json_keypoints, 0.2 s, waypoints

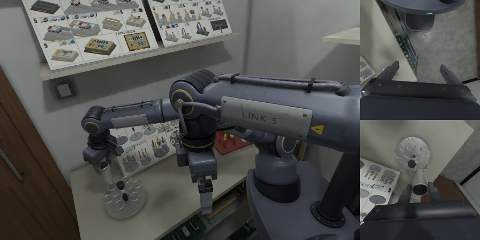R 697 -241 236, 21 -14 -97, 53 85 -1, 43. L 377 25 376, 0 0 -100, 0 100 0, 110. Base. Camera 424 317 727, -5 -86 -51, -99 11 -9
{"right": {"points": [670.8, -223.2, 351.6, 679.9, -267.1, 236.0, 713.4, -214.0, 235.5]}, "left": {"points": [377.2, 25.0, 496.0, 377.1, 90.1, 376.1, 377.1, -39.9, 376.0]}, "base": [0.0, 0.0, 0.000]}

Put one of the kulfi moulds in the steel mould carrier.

{"right": {"points": [694.8, -214.0, 332.7, 708.6, -252.2, 216.7, 734.6, -205.9, 216.7]}, "left": {"points": [377.1, 24.9, 496.1, 377.0, 89.9, 376.2, 376.9, -40.1, 376.1]}, "base": [0.0, -0.1, 0.000]}
